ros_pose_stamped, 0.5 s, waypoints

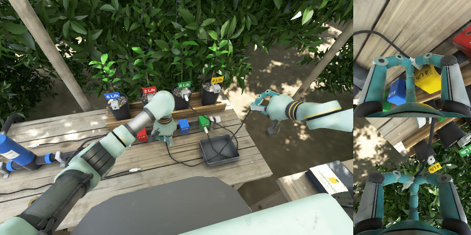R 464 -439 209, 81 14 -58, 45 50 74, 6, tips 0 -14 132, 8 7 132, -3 8 131. L 482 -60 40, -3 1 -100, 27 96 0, 6, tips 0 16 133, 7 -6 133, -2 -7 132. Base. Camera 92 -17 683, 61 -15 -78, -23 -97 0
right_pose: {position: {x: 0.4641, y: -0.4388, z: 0.2085}, orientation: {x: 0.413, y: 0.786, z: 0.279, w: 0.366}}
right_gripper: {position: 0.0058}
right_thumb: {thumb_x: 0.0000, thumb_y: -0.0139, thumb_z: 0.1315}
right_index: {index_x: 0.0079, index_y: 0.0067, index_z: 0.1316}
right_middle: {middle_x: -0.0034, middle_y: 0.0078, middle_z: 0.1312}
left_pose: {position: {x: 0.4818, y: -0.0605, z: 0.0401}, orientation: {x: -0.136, y: -0.991, z: -0.003, w: 0.013}}
left_gripper: {position: 0.0056}
left_thumb: {thumb_x: 0.0000, thumb_y: 0.0156, thumb_z: 0.1331}
left_index: {index_x: 0.0075, index_y: -0.0055, index_z: 0.1325}
left_middle: {middle_x: -0.0022, middle_y: -0.0071, middle_z: 0.1322}
base: {forward: 0.0000, left: 0.0000, turn_left: 0.000}

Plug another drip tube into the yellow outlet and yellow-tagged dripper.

right_pose: {position: {x: 0.4747, y: -0.4284, z: 0.2052}, orientation: {x: 0.345, y: 0.850, z: 0.241, w: 0.319}}
right_gripper: {position: 0.0023}
right_thumb: {thumb_x: 0.0000, thumb_y: 0.0021, thumb_z: 0.1206}
right_index: {index_x: -0.0111, index_y: -0.0063, index_z: 0.1136}
right_middle: {middle_x: 0.0116, middle_y: -0.0062, middle_z: 0.1132}
left_pose: {position: {x: 0.4811, y: -0.0610, z: 0.0422}, orientation: {x: -0.136, y: -0.991, z: -0.003, w: 0.014}}
left_gripper: {position: 0.0297}
left_thumb: {thumb_x: 0.0000, thumb_y: 0.0237, thumb_z: 0.1327}
left_index: {index_x: 0.0214, index_y: -0.0119, index_z: 0.1324}
left_middle: {middle_x: -0.0198, middle_y: -0.0132, middle_z: 0.1323}
base: {forward: 0.0004, left: -0.0004, turn_left: -0.001}
